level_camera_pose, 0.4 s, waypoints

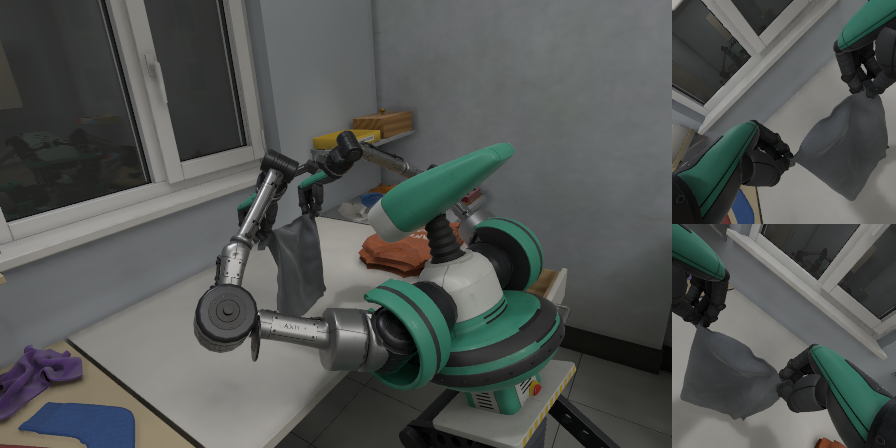R -100 360 1056, -11 99 -3, -85 -8 53, 0, tips 15 48 122, 21 56 126, 4 51 124, -12 48 122, -28 50 109. L -204 356 924, -6 100 5, 69 8 -72, 0, tips 15 -52 120, 23 -57 125, 5 -50 123, -13 -50 122, -28 -52 110. Base. Camera 1442, -3 35 94, 100 9 0
R475590514489599497415492553000t500500500i500500500m500500500r500500500l500500500 L449589481494600505569508428000t500500500i500500500m500500500r500500500l500500500 B500500500

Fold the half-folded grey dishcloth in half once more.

Rt503519490i498483493m501495498 Lt503485491i498516493m500503499
